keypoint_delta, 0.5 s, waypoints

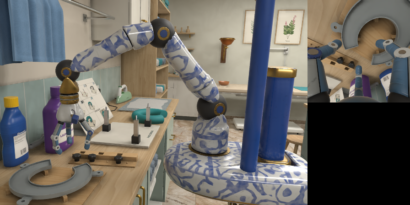R -272 321 816, 1 100 1, -100 1 5, 84, tips 0 -50 147, 43 25 147, -43 25 147. Base. Camera 452, 0 20 98, 100 -2 0

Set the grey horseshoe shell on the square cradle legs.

R422534363481500437517499559t500500500i500500499m500500500 B500500500
